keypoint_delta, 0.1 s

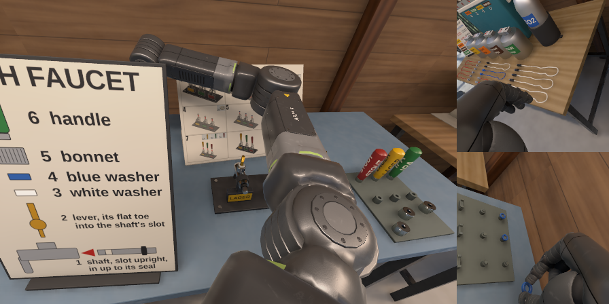R -268 342 566, 1 98 18, -86 -8 50, 3, tips 15 34 125, 16 59 126, 7 45 62, -10 43 56, -22 41 51. L -397 198 -162, 0 100 0, 86 0 -51, 96, tips 15 12 123, 21 -106 124, 4 -106 125, -13 -107 122, -28 -104 102. Base. Head -59 39. Camera 468, 6 67 74, 100 -8 0

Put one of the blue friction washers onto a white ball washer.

R551484471492500499497501491t501512496i503487496m500500500r500501500l501500501 L500500500 B500500500
